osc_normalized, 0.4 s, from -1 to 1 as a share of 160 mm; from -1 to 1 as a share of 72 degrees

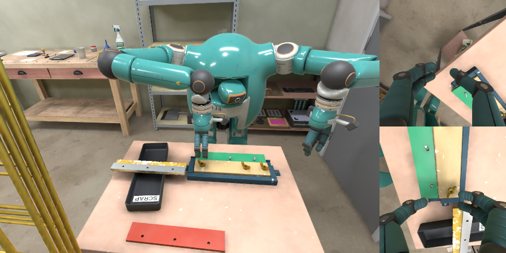R 430 -95 85, 2 1 -100, 100 -2 2, 54, tips 0 -36 134, 12 35 135, -12 35 135. L 439 246 108, 0 0 -100, 69 -73 0, 27, tips 0 23 145, 12 -22 147, -12 -22 147. Base. Camera 980 -69 525, -84 -10 -53, -10 99 -4

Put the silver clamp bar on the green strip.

[0.206, -0.581, 0.003, 0.000, -0.010, 0.000, 0.14, 0.000, 0.000, 0.000, 0.000, 0.000, 0.000, 0.000, 0.000, 0.000, 0.000, 0.000, 0.000, 0.000, 0.000, 0.000, 0.56, 0.000, 0.000, 0.000, 0.000, 0.000, 0.000, 0.000, 0.000, 0.000, 0.000, 0.000, 0.000]
